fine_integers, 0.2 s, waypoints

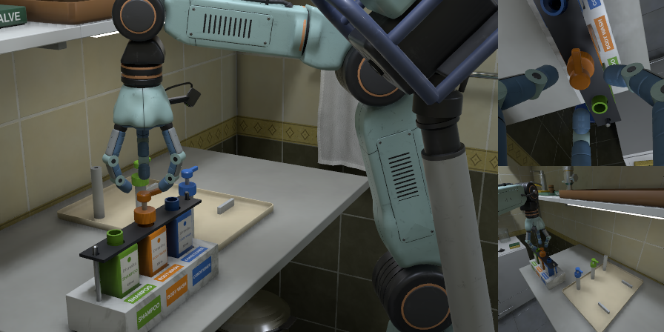R 416 36 1060, 2 -2 -100, -22 98 -2, 47, tips 0 -32 146, 27 16 147, -27 16 146. Base. Camera 207 1044 1428, 5 -95 -32, -100 -5 0
41607,3604,106029,-3431,31017,-300,4715,0,-3151,14641,2725,1576,14689,-2734,1610,14637,0,0,0

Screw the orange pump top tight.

41692,3321,104828,-7241,30596,-99,4732,0,-3130,14632,2742,1586,14647,-2720,1540,14666,2,-14,1
